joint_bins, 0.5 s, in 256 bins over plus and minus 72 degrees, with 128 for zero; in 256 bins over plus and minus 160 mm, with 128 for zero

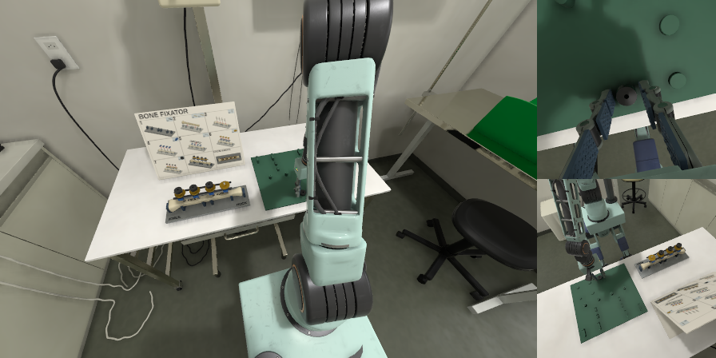R joints 7 29 -16 123 16 29 -35, 402 -148 793, 0 -1 -100, -1 -100 1, 38. Torso joints 289. Base. Camera -5 115 1421, 62 -16 -76, -26 -97 0

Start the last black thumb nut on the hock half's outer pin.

128 128 128 128 128 128 128 1 128 128 128 128
